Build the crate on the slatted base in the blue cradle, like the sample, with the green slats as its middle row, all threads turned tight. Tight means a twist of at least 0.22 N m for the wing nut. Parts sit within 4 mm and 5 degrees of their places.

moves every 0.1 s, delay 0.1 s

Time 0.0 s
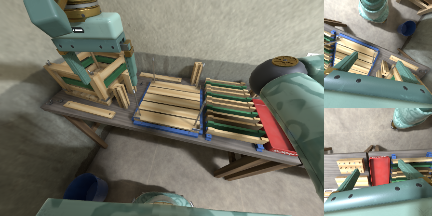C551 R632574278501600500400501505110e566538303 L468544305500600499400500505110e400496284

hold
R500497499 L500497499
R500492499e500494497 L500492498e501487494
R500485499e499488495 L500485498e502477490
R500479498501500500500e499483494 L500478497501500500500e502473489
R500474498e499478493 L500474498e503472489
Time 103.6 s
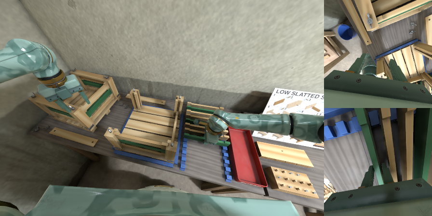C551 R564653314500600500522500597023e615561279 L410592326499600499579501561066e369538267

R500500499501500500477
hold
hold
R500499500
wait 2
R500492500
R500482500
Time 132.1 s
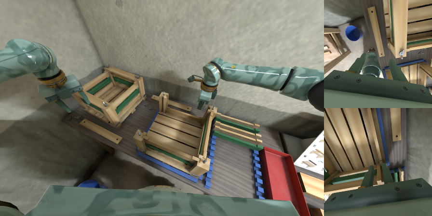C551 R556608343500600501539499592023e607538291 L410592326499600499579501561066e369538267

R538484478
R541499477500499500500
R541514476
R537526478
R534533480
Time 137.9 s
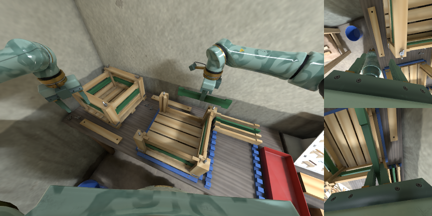C551 R547597348500600501540499592012e597535297 L410592326499600499579501561066e369538267

R468507518
R480513512
R492517506
R498515502
R500509500
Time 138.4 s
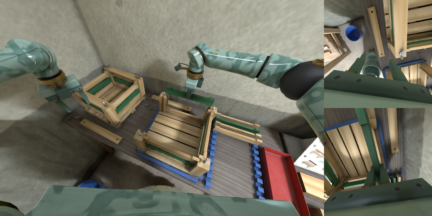C551 R537604354500600501540499592012e586540302 L410592326499600499579501561066e369538267

hold
hold
hold
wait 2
R500504500499500500500
R500509501
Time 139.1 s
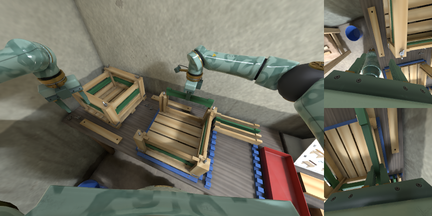C551 R537605354500600501540499592012e586541302 L410592326499600499579501561066e369538267

R500511500
R501510500
R500506499
hold
hold
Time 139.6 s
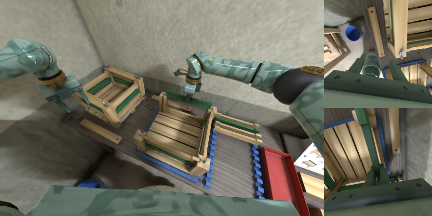C551 R537610354500600500540500592012e585543302 L410592326499600499579501561066e369538267

hold
R501506500
R501513500
R500521499
R500527499
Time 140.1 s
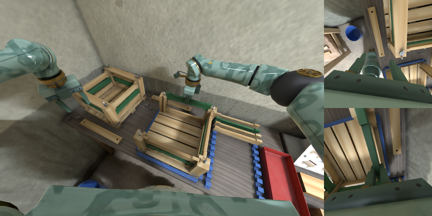C551 R537616354500600500540500592012e584546302 L410592326499600499579501561066e369538267

R500528500
R500527500
R500524500
R500520499
R500514499
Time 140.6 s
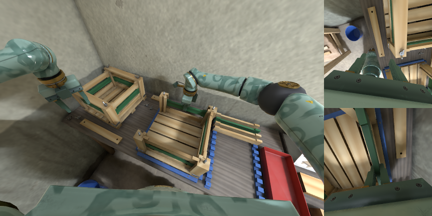C551 R537630354500600500539500592012e581555301 L410592326499600499579501561066e369538267

R500509500
R500504500
R500501499500500500514
hold
hold
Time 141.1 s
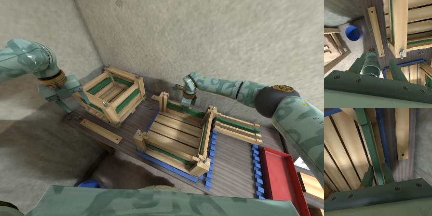C551 R537633354500600500539500592026e581556301 L410592326499600499579501561066e369538267

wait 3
R500491500
R502481499
R507470497
R514463494500500500497
R526462488
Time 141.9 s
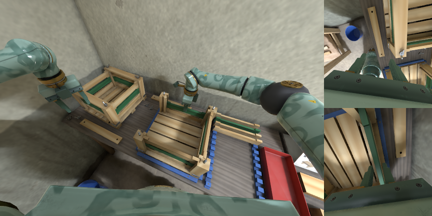C551 R539623354500600501540499592025e587549301 L410592326499600499579501561066e369538267

R536466484
R540468482
R541469482
R542474481
R544482480
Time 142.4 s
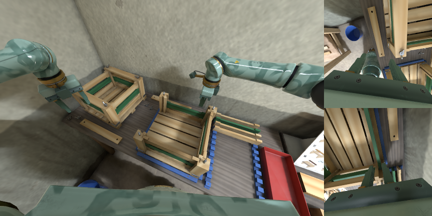C551 R558605345500600501540499592023e608538290 L410592326499600499579501561066e369538267

R546497479
R545512480
R542525482
R537533484
R536536484
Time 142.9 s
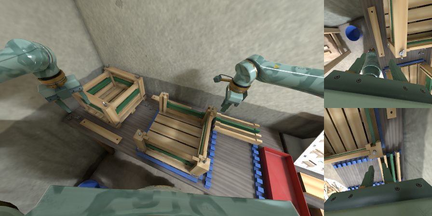C551 R582610334500600500540500592023e623541275 L410592326499600499579501561066e369538267

R535536484
R536537483
R535537484
R534535485501500500500
R532532486
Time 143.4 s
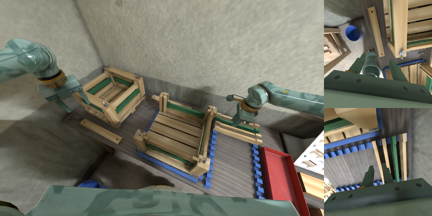C551 R602630326500600500539500592023e629548264 L410592326499600499579501561066e369538267

R524524489
R515516493
R507507497
R503501499
hold
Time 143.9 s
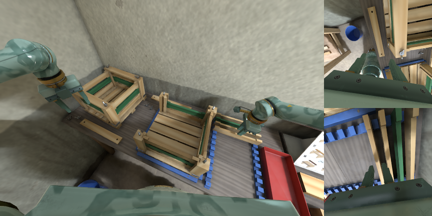C551 R611640321500600501539499592023e631550261 L410592326499600499579501561066e369538267

hold
hold
R499507500
R499515499
R499522499
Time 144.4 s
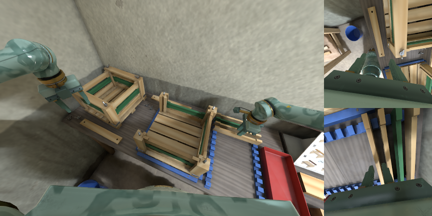C551 R611644321500600501539499592023e630552262 L410592326499600499579501561066e369538267

R500523500
R500520499
R499514499
R500507500
hold
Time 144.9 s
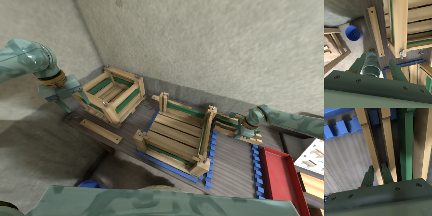C551 R611653321500600501539499592023e628556264 L410592326499600499579501561066e369538267

hold
R500499500500500500477
hold
hold
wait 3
R500491499
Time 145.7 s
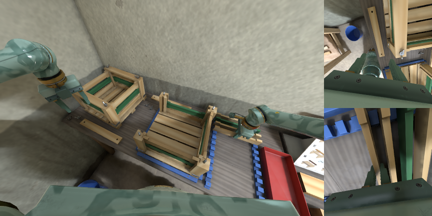C551 R611653321500600501539499592012e628556264 L410592326499600499579501561066e369538267

R500481500
R500468500
R500458500
R498451500
R495449501
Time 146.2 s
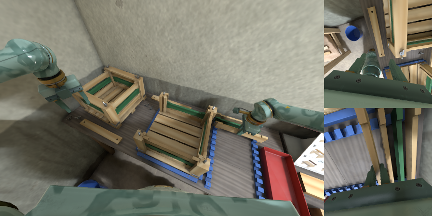C551 R611637322500600501539499592012e632548259 L410592326499600499579501561066e369538267

R493448503
R491448504
R489449504
R486452505
R479459509
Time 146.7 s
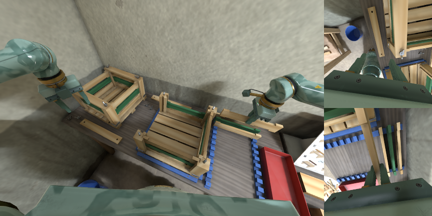C551 R606609323500600501540499592012e633539258 L410592326499600499579501561066e369538267

R471468513
R463481516
R456493519
R453499520
R452500521e473497537
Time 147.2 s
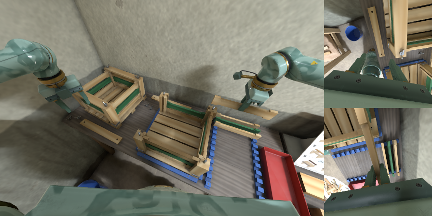C551 R587597332500600500540500592012e624537273 L410592326499600499579501561066e369538267

R452499521501500500500
R452499520
R452499520
R452500520
R452500520
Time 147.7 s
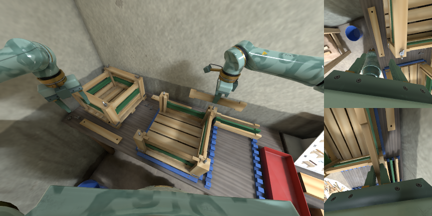C551 R561597344500600501540499592012e606536292 L410591326499600499579501561066e369538267

R454500520
R458502518
R464505515
R477512510
R490518505
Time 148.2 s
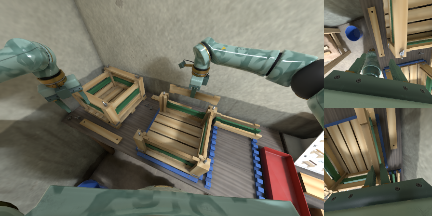C551 R538599354501600501540499592012e587538302 L410591326499600499579501561066e369538267

R498515501
R500509500
R500503500
hold
hold
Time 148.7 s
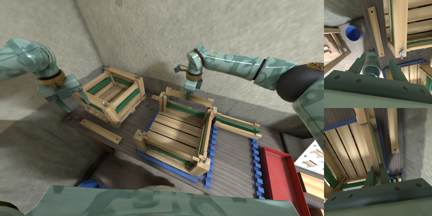C551 R536605355500600501540499592012e586541302 L410591326499600499579501561066e369538267

hold
hold
R501504499499500500500
R501509499
R501511499
R500510499500500501500
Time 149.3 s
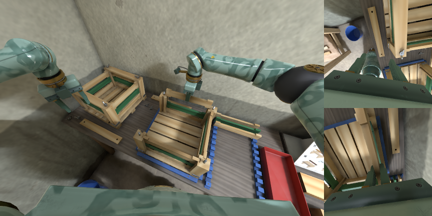C551 R537608354500600500540500592012e585543302 L410591326499600499579501561066e369538267

R500506500
hold
hold
hold
R500506499
R500514499
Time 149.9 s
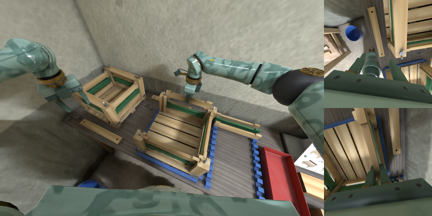C551 R537611354499600500540500592012e585545302 L410591326499600499579501561066e369538267

R500518499
R500517500
R500515499
R500509499
R500505499
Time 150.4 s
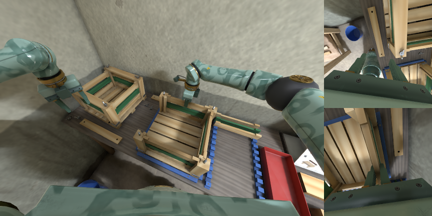C551 R537620354499600500540500592012e584549302 L410591326499600499579501561066e369538267

R500501500500500500514
hold
hold
hold
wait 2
R501492499
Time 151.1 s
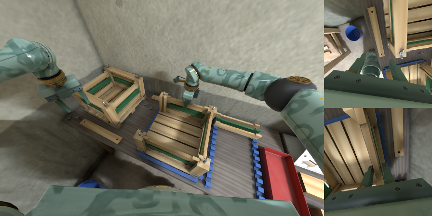C551 R537620354499600500540500592026e584550302 L410591326499600499579501561066e369538267

R502482499
R506474498
R513471496500500500497
R527475491
R540480487
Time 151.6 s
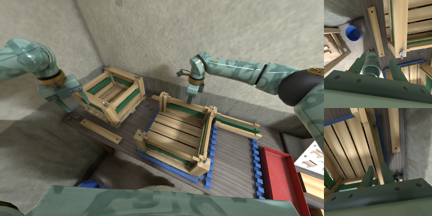C551 R543608352499600501540500592023e592542299 L410592326499600499579501561066e369538267

R546484485
R548486485e538493477
R549490484e537496474
R549496484500500499500
R548507485
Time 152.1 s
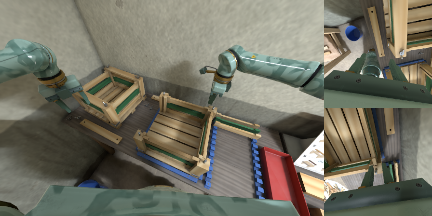C551 R569602344500600501540499592023e613539286 L410592326499600499579501561066e369538267

R544518486
R540527487
R537533488
R536535489
R536536489
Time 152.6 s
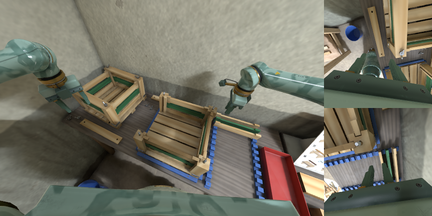C551 R592617337500600501539500592023e623544275 L410592326499600499579501561066e369538267

R536536488
R535534488
R535534489
R532531490
R524523492
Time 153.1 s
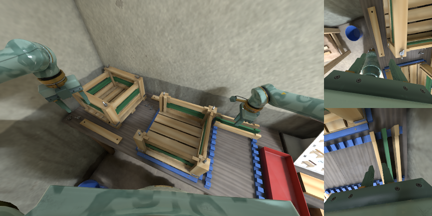C551 R611636331500600500539500592023e627552267 L410592326499600499579501561066e369538267

R515514495
R507507497
hold
hold
R500499500
hold
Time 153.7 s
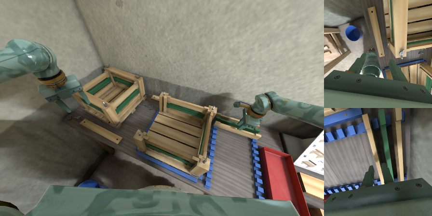C551 R615640330500600501539499592023e627553266 L410592326499600499579501561066e369538267

hold
R500507500
R499515500
R499521499
R500523499
R500519500
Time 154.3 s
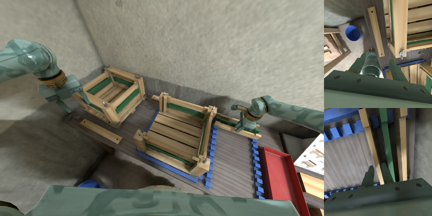C551 R615649329500600500539500592023e625558268 L410592326499600499579501561066e369538267

R500514500
R500507500
hold
hold
R500499499501500500477
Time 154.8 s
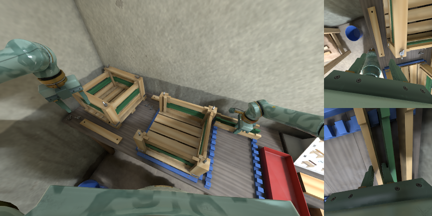C551 R615653330500600500539499592023e624560269 L410592326499600499579501561066e369538267

hold
R500500499500500500500
hold
R500500500
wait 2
R500492500
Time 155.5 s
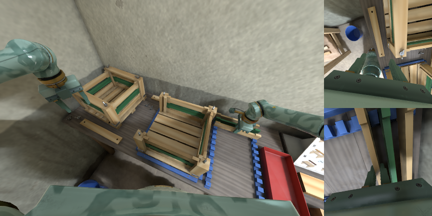C551 R615653330500600501539499592012e624560269 L410592326499600499579501561066e369538267

R500482500
R500468500
R499457499
R497450500500501500500
R494450500499502500500
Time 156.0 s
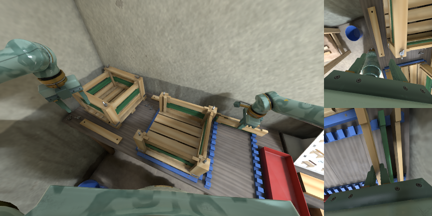C551 R614634330500600502540498592012e629551264 L410592326499600499579501561066e369538267

R490449500499503500500
R487450500499505500500
R485451501500506500500
R481455501500507500500
R472465501500510500500
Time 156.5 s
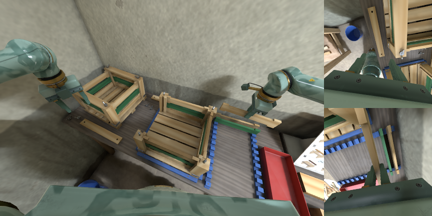C551 R607608330501600502549498587012e631541263 L410592326499600499579501561066e369538267

R463477501499513500500
R456484502499515500500
R453489502500517500500e487496522
R451493502500518501500
R452496502500518501500
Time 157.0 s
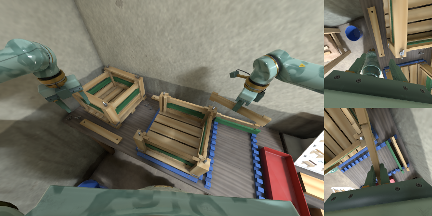C551 R583599331501600501572499569012e625538273 L410591326499600499579501561066e369538267

R452498502500517500500
R451499501500517500500
R451499502501518501500
R451499502501518501500
R451499501500518500500
